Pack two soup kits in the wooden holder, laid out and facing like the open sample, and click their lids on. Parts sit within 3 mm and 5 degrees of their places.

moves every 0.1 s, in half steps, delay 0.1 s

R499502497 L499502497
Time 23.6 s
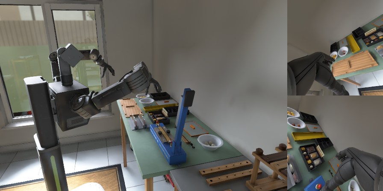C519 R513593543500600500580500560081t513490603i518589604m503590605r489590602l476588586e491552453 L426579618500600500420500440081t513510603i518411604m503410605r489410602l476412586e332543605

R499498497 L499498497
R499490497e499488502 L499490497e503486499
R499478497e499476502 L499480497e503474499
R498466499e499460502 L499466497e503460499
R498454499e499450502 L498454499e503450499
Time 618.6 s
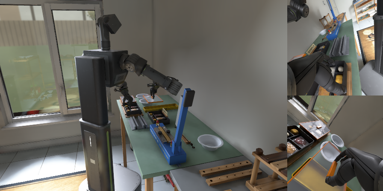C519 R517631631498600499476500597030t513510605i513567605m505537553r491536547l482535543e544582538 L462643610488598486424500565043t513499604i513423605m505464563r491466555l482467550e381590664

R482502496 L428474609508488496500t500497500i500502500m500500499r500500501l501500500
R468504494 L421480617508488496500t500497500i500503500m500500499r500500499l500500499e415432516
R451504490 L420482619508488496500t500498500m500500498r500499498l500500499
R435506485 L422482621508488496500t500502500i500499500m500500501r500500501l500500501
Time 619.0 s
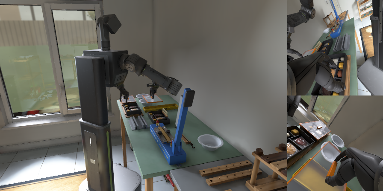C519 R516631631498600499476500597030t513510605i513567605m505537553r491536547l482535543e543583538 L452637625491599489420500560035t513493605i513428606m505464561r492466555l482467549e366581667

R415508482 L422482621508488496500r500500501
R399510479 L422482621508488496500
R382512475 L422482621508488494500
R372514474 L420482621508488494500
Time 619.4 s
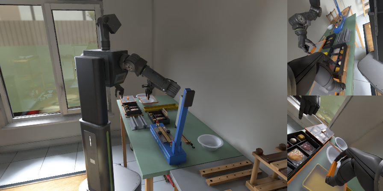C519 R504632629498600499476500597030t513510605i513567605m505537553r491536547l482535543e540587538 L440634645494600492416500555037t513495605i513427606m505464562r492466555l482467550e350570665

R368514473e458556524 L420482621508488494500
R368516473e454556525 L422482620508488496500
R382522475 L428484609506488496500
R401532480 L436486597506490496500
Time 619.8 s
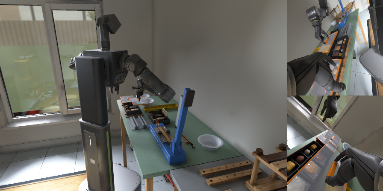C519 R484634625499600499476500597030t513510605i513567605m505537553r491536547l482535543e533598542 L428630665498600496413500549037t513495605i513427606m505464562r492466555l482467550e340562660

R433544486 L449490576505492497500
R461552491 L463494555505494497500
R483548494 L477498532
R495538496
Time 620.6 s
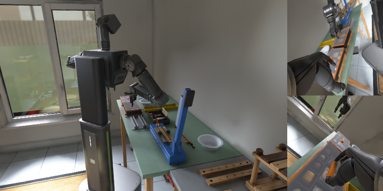C519 R472645622498600499476500597030t513510605i513567605m505537553r491536547l482535543e523606541 L419628680500600500410500544037t513495605i513427606m505464562r492466555l482467550e336558658

hold
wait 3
R496522499499500497500
R496542499499500496500 L496502499
R496550499
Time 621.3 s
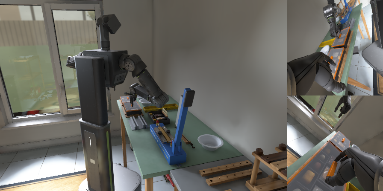C519 R472646622499600499476501597030t513510605i513567605m505537553r491536547l482535543e523606541 L419628680500600500410500544037t513495605i513427606m505464562r492466555l482467550e336558658

R496542499501500496500
R497540497
hold
hold
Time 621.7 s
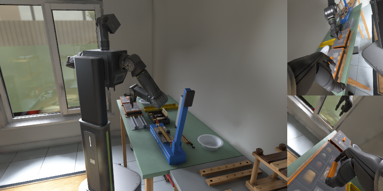C519 R471648623500600500476500597031t512508604i512565604m505537553r491536547l482535543e522606541 L418628680500600500410500544037t513495605i513427606m505464562r492466555l482467550e336558658

hold
hold
hold
hold
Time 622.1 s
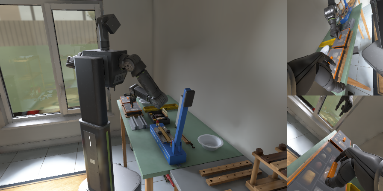C519 R471648623500600500476500597031t512507604i513565604m505537553r491536547l482535543e522607542 L418628680500600500410500544037t513495605i513427606m505464562r492466555l482467550e336559658

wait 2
R500534494t501516499i501489499
R500530494t501513500i501492500
R499524496t501510500i501495501
R499518496t501508500i501496501m500500501r500500501l500500501
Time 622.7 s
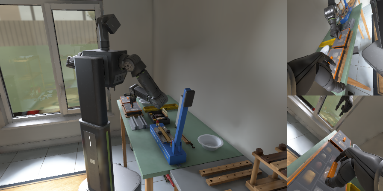C519 R471648623500600500476500597031t512508604i512565604m505537553r491536547l482535543e522607542 L418628680500600500410500544037t513495605i513427606m505464562r492466555l482467550e336559658

R499514496t500506500i500497500m500500502r500500502l500499502
R497510495i500498500m500500503r500499502
R497506497t500505500i500498500m500499503r500499503l501499503
R497502497t500504501i500499501m500499503
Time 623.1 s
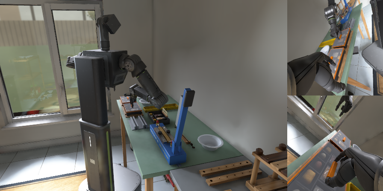C519 R472648622500600500476500597031t513508604i513566605m505537555r492535549l482534544e522607541 L419628680500600500410500544037t513495605i513427606m505464562r492466555l482467550e336559658

R497500497r500499502l501500502
Rt500503500m500500502r500500502l500500502
Rm500500502
hold
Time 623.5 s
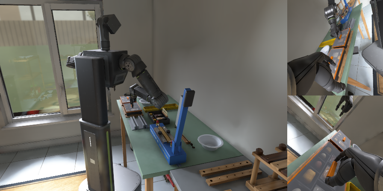C519 R472647622500600500476500597031t513509605i513568606m505536558r492534552l482534547e522607541 L419628680500600500410500544037t513495605i513427606m505464562r492466555l482467550e336558658

Rr500500501
R496502499t500502500m500500501
Ri500498500
Rl501499501
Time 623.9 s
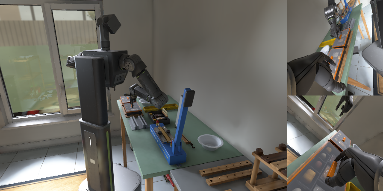C519 R472647622501600500476501597031t513509604i513568606m505536560r492535553l482534548e522607541 L419628680500600500410500544037t513495605i513427606m505464562r492466555l482467550e336558658

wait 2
Rt500502500
Rt500501500i500499500
Rt500499500i500501500
hold
Rt500498500i500502500
Rt500497500i500503500
Rt500496500i500505500
Rt500497500m500500501r500500501
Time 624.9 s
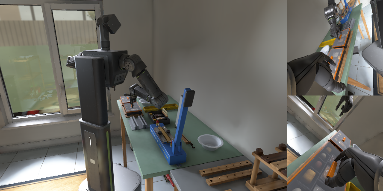C519 R472647622501600500476501597034t513506604i513571606m505536560r492534553l482533549e522607541 L419628680500600500410500544037t513495605i513427606m505464562r492466555l482467550e336558658

Rm500500502l500500501
Rr500500501
Rr500500501
R496500499
Rt500501500r500499501
R496496499
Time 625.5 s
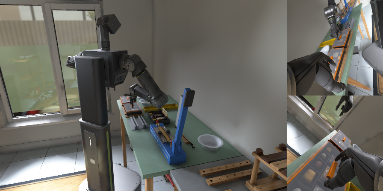C519 R472647622501600500476501597039t513503604i513575606m505536562r492534555l482533550e522607541 L419628680500600500410500544037t513495605i513427606m505464562r492466555l482467550e336558658

R496496499
R496494499
R496494499
hold
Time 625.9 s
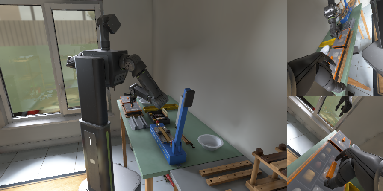C519 R472646622501600500476501597039t513504604i513575606m505536562r492534555l482533550e522606541 L419628680500600500410500544037t513495605i513427606m505464562r492466555l482467550e336558658

hold
hold
hold
R496488499
R496472499
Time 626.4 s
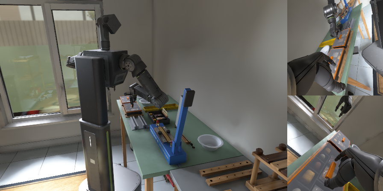C519 R472645622501600500476501597039t513504604i513575606m505536562r492533555l482533550e523606541 L419628680500600500410500544037t513495605i513427606m505464562r492466555l482467550e336558658

R496448492500502500500
R497432482500504500500
R498424455500508500500
R499436445500510500500
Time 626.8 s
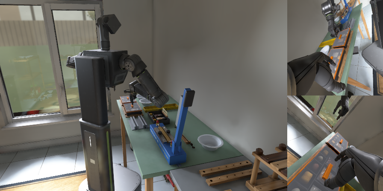C519 R472639621500600500477500597039t513504604i513575606m505536562r492533555l482533550e524606542 L419628680500600500410500544037t513495605i513427606m505464562r492466555l482467550e336558658

R498462455
R496484475
hold
hold
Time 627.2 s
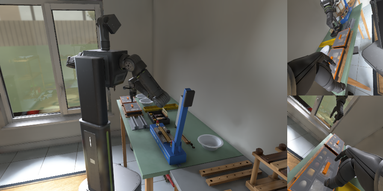C519 R472630614500600500482500598039t513504604i513575606m505536562r492533555l482533550e525604538 L419628680500600500410500544037t513495605i513427606m505464562r492466555l482467550e336558658

R496502499
hold
R504500499
R518496504
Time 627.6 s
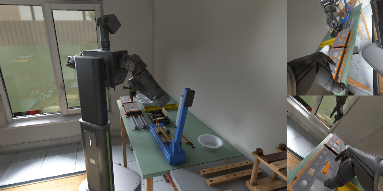C519 R472630614500600500482500598039t513504604i513575606m505536562r492533555l482533550e525604538 L419628680500600500410500544037t513495605i513427606m505464562r492466555l482467550e336558658

R539488509e550452496
R563480513501498498500
R585472516
R606468518500496500500
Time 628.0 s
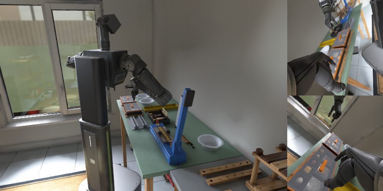C519 R478628616500600500481500598039t513504604i513575606m505536562r492533555l482533550e530600538 L419628680500600500410500544037t513495605i513427606m505464562r492466555l482467550e336558658

R620462521
R625460523
R621460521500498500500
R609464521
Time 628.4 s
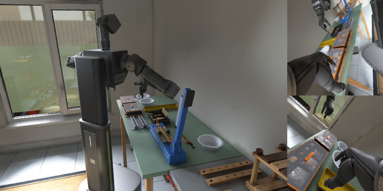C519 R496623619500600500480500598039t513504604i513575606m505536562r492533555l482533550e541585534 L419628680500600500410500544037t513495605i513427606m505464562r492466555l482467550e336558658

R589470517
R566478511
R542486508
hold
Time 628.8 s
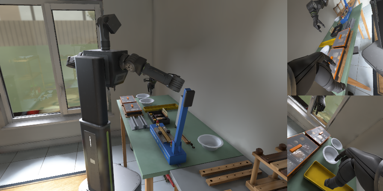C519 R513617622500600500479500598039t513504604i513575606m505536562r492533555l482533550e546574530 L419628680500600500410500544037t513495605i513427606m505464562r492466555l482467550e336558658

hold
hold
hold
hold
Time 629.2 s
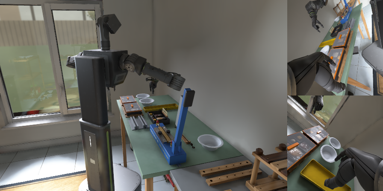C519 R516616622500600500479500598039t513504604i513575606m505536562r492533555l482533550e547573530 L419628680500600500410500544037t513495605i513427606m505464562r492466555l482467550e336558658

hold
hold
R494502498
hold
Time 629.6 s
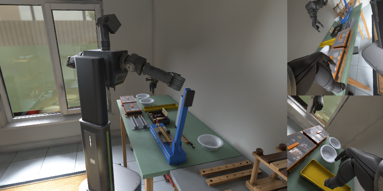C519 R516616622500600500479500598039t513504604i513575606m505536562r492533555l482533550e547573530 L419628680500600500410500544037t513495605i513427606m505464562r492466555l482467550e336558658

hold
R494502498
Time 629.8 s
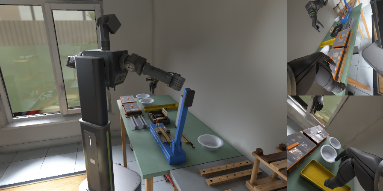C519 R516616622500600500479500598039t513504604i513575606m505536562r492533555l482533550e547573530 L419628680500600500410500544037t513495605i513427606m505464562r492466555l482467550e336558658

done
